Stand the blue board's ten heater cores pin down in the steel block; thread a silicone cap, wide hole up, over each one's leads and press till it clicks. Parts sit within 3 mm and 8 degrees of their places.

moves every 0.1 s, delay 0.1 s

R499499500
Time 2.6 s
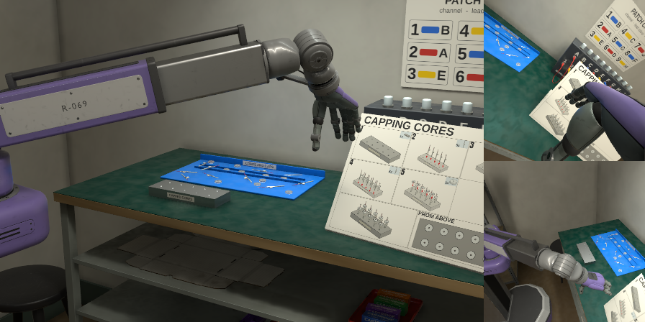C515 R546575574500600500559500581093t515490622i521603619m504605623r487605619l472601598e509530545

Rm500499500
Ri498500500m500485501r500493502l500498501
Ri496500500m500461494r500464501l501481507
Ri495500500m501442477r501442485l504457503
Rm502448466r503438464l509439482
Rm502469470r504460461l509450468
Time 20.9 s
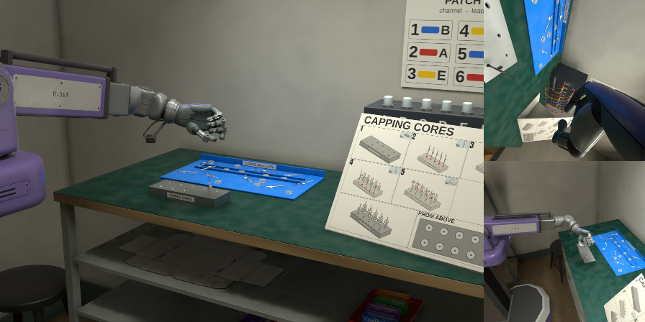C515 R485587631568536436567504574003t518532604i518563605m506536587r491531578l482532570e423559620

hold
hold
hold
hold
hold
R500499499 B505501500
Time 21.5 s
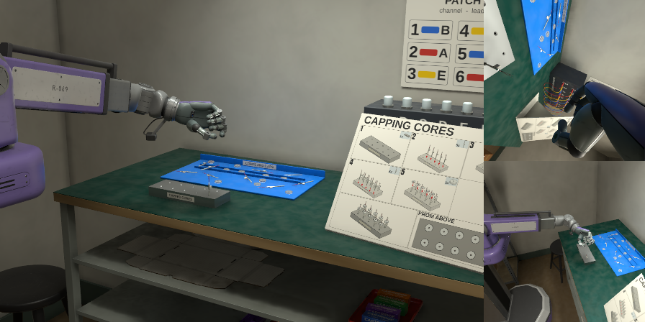C515 R485587631568536436567504574003t518532604i518563605m506536587r491531578l482532570e423559620

B516502500
B528503500
B539504500
B547505501
B553506501
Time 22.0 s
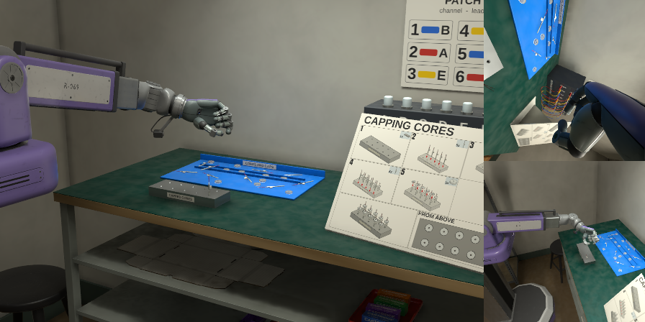C515 R492586643568536436567504574003t518532604i518563605m506536587r491531578l482532570e431558634

B555507500
B556507500
B553506500
B548505500
B540504500
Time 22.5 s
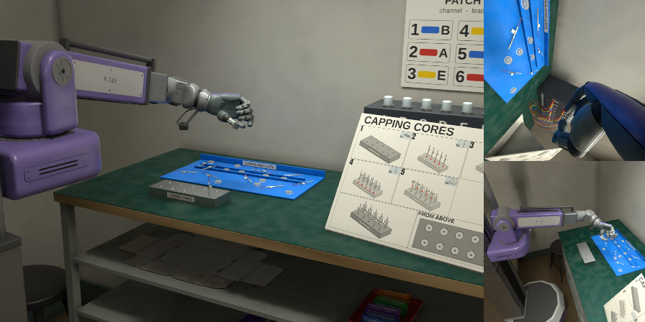C515 R507587669568536436567504574003t518532604i518563605m506536587r491531578l482532570e445558660

B531503501
B520502501
hold
hold
hold
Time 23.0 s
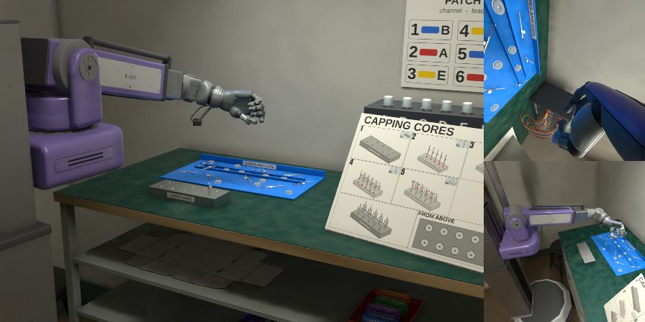C515 R512587679568536436567504574003t518532604i518563605m506536587r491531578l482532570e449558667

hold
hold
R501501498503502499500
R501503497506506498500
R502508497511511497500
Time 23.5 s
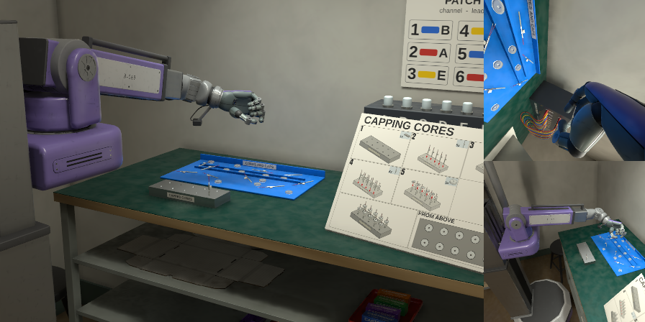C515 R512587679567537436569502573003t518532604i518563605m506536587r491531578l482532570e450559668

R503512496515516496500
R504515495519519495500
R505517495521521494500
R505517495521522494500
R505517495522522494500
